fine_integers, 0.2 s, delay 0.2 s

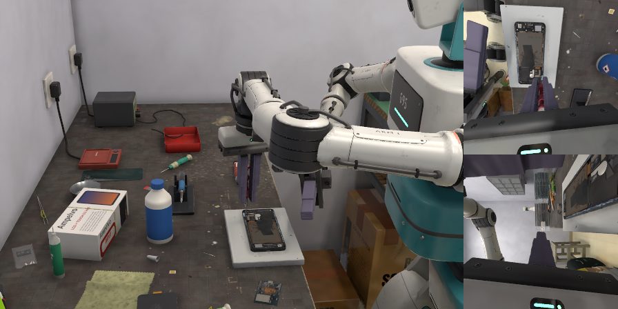R 311 -2 86, 15 99 -6, -16 -3 -99, 0. L 435 -89 76, 2 -7 -100, 95 32 0, 11. Base. Camera 432 973 646, 3 -91 -41, -100 -4 1
31065,-248,8626,-16082,2457,34,0,43547,-8872,7588,17950,25007,-717,1121,0,0,0

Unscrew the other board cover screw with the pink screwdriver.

31088,-262,8614,-16082,2460,35,19,43842,-8847,7597,27595,14379,-1015,0,0,4,-4
